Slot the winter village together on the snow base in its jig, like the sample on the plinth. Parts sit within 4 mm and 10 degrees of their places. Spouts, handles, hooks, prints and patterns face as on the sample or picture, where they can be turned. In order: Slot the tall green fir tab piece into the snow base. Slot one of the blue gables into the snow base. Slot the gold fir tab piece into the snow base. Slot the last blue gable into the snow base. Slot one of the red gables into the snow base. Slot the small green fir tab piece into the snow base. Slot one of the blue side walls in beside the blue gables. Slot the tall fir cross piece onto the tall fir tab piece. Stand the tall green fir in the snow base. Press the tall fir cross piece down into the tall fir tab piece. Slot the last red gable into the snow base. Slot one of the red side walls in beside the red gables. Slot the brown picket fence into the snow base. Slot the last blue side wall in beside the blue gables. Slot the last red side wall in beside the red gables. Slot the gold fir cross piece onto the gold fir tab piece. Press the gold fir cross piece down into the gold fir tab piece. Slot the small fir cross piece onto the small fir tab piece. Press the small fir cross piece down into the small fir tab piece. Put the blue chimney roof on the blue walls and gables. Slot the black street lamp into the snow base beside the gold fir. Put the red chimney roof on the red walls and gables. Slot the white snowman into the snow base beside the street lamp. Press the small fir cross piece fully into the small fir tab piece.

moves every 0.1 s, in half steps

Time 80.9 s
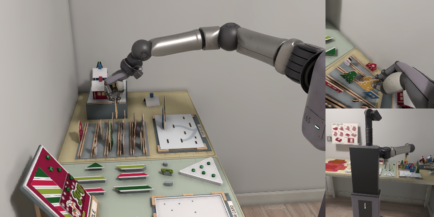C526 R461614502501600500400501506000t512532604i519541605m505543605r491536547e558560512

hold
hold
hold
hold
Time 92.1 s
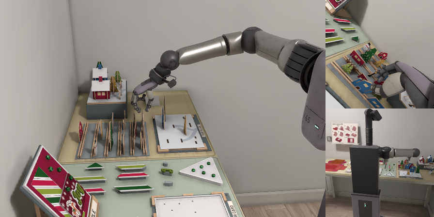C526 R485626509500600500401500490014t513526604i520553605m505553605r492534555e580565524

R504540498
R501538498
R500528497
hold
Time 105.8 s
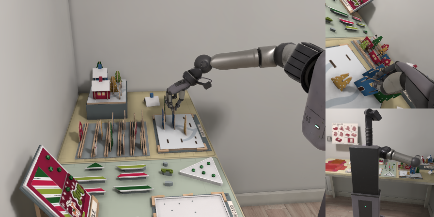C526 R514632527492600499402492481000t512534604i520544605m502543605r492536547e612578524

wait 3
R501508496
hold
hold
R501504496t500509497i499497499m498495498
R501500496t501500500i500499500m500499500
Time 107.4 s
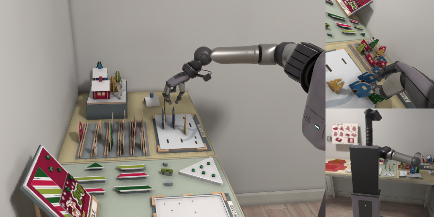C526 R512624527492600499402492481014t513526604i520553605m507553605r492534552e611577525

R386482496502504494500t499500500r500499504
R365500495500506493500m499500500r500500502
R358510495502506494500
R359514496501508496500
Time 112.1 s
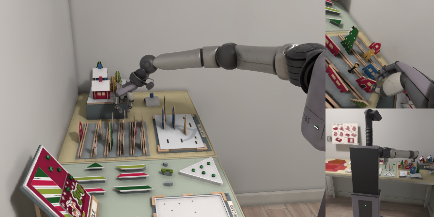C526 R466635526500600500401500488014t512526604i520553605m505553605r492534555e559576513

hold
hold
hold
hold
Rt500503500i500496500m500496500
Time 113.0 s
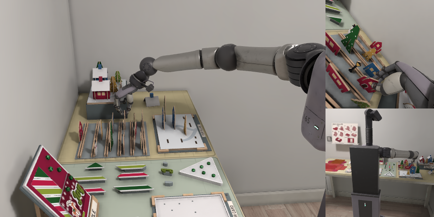C526 R466637526500600500401500488003t512531604i520547606m505547605r492534555e559577512

Ri500495500m500495500
Rt500501500m500497500
Rt501504499i499498499m500499499r500500499
Rt501506498r500500498
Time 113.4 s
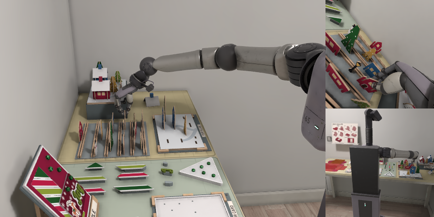C526 R466637526500600500401500488000t512531605i520544606m505545605r492534555e559577512

Rt501508498i499497499m500497499r500500497
Rm500496499
Rr500500498
Rr500500498
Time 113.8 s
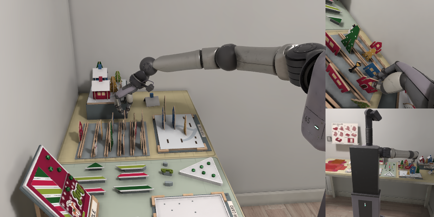C526 R466637526500600500401500488000t513532605i520544606m506544606r492534552e559577512

R501496498t501508497i499495498m499496498
R504486498t501512496i499494498m499494497r500501498
R504470498r500501498
R509450494i498494498r500501498
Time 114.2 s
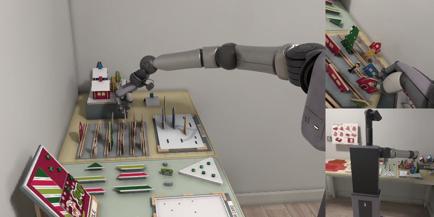C526 R466634526500600500401500488000t513533605i520544606m505544606r492535549e559576513

R518432489r500501498
R536416482
R556412474
R583424461499502502500
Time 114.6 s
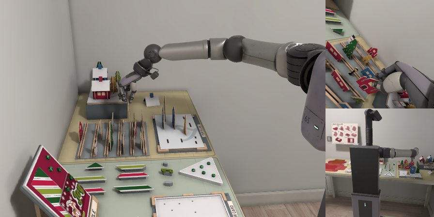C526 R471622524500600500401500488000t512533605i519544606m505544606r492536548e566571518

R605444451499502504500
R621466442
R628480437498500503500
R630494434498500503500e626472520
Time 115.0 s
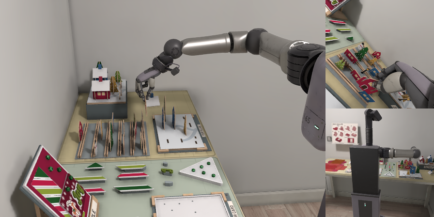C526 R489617516497600500401497489000t512533605i519544606m505544606r492536548e585566525

R630504434498500503500e622470512
R622522438498500503500e608466505
R613540444498500503500
R598552450
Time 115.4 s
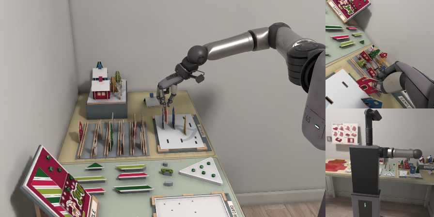C526 R508620507495600499401495490000t512533605i519544606m505544606r492536548e602562526

R585556455496500502500
R567554462
R554550470
R534542480
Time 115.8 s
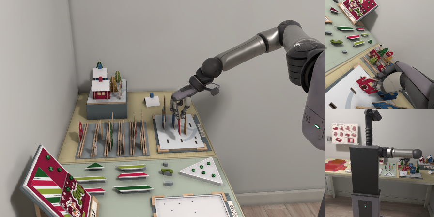C526 R519629501494600498401494490000t512533605i519544606m505544606r492536548e610559526

R519536487
R508524493
hold
hold
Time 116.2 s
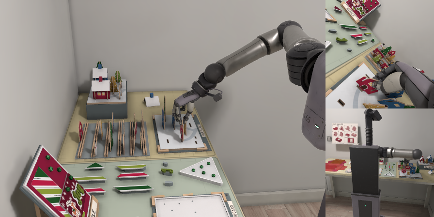C526 R520633501494600497401494490000t512533605i519544606m505544606r492536548e611560526

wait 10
R498500499
R497502498
hold
hold
hold
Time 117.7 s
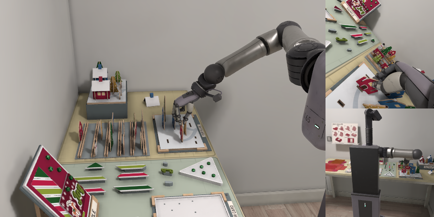C526 R520633500494600497401494490000t512533605i519544606m505544606r492536548e610560526

hold
R501502498499500502500
R503504500
R503506500498500503500
R501506498t500512496r500501499
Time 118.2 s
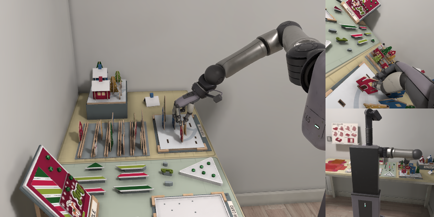C526 R520634501493600497401493490000t512533605i519544606m505544606r492536548e610560526

hold
R500502497502500501500
hold
hold
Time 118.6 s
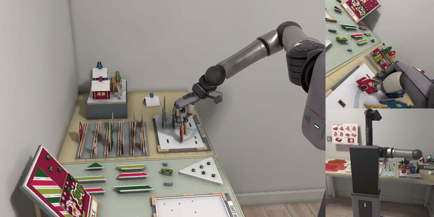C526 R520634500492600497401492490000t512533605i519544606m505544606r492537547e611560526

hold
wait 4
R501498498498502499500
hold
hold
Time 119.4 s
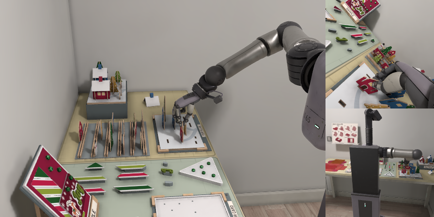C526 R520634500493600496401492490000t512533605i519544606m505544606r492537547e611560526

R501498498501502498500
hold
hold
R500498497500500500500
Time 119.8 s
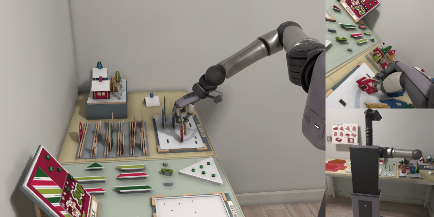C526 R520634501493600497401493491000t512533605i519544606m505544606r492537547e611560526

hold
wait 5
R498504499
R498506499
R498508499
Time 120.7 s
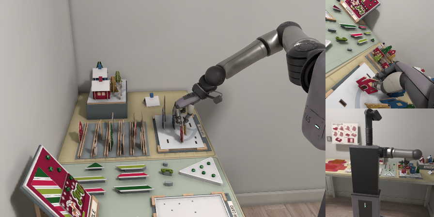C526 R520635501493600496401493491000t512533605i519544606m505544606r492537547e610561526

hold
R500504497
hold
hold
hold
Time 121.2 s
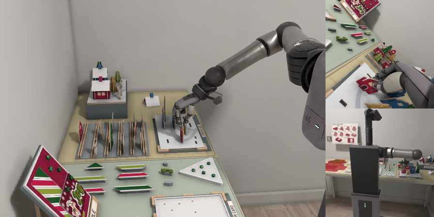C526 R520635500493600497401493491000t512533605i519544606m505544606r492537547e610561526

hold
R498504499t502517493i499491496m500491495
R501506498t502519491m499490494
R501510498t502520491i498491496
R501512498
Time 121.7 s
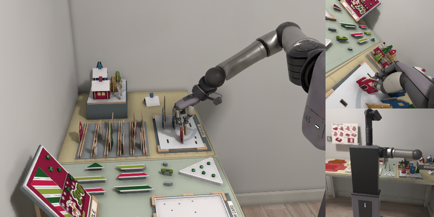C526 R520636500493600496401493491000t512533604i521543605m503544605r492537547e610561526

Rm501491495
R498510499
hold
hold
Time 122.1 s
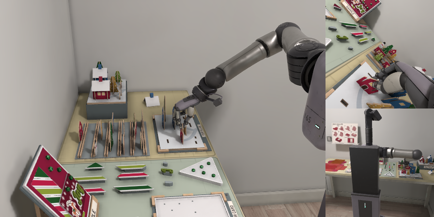C526 R520637500493600497401492491000t512534604i520543606m504544605r492537547e610561526

R501508498
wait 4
R498504499t501510496i499495498m500495498
R498500499t500499500i500499500m500499500
Rt500499500i500502500m500501500
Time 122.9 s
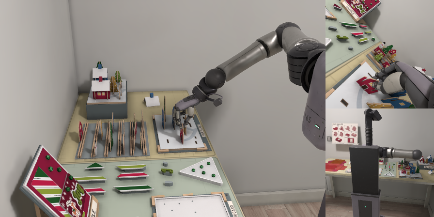C526 R520637500493600497401493491000t512532604i521544606m504544605r492537547e610561526

R500498497t500498500i500503500m500503500
R501486498t500497500i500505500m500504500
R500470497t500494500i501509500m500507500r500499502
R497446498t501495500i499507500m501506500r500499504
